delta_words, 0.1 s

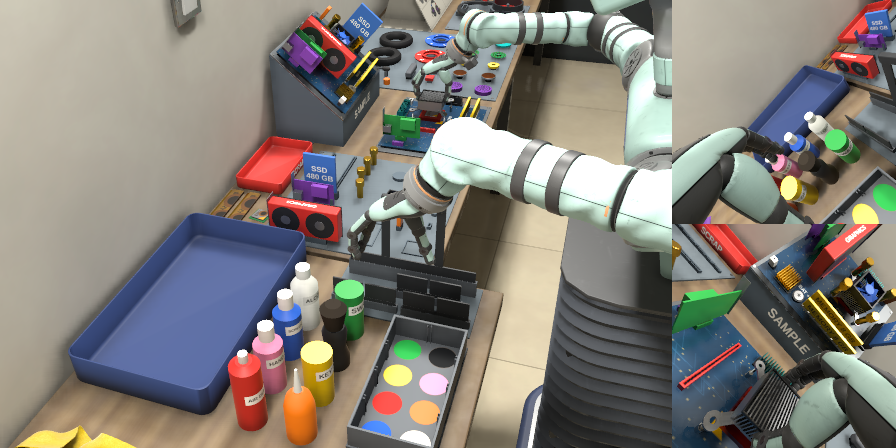R 206 779 1598, 0 100 1, -94 0 33, 52, tips 13 9 104, 17 74 105, 3 74 105. L 56 607 771, 6 100 -2, 94 -6 -33, 81, tips 13 10 103, 18 -89 104, 3 -90 105. Base. Camera 841, -2 58 81, 100 4 0

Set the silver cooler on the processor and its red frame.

R down 3 near 1 tipaway 0 close 15t501523496i500484499m500491499 L right 0 B500500500
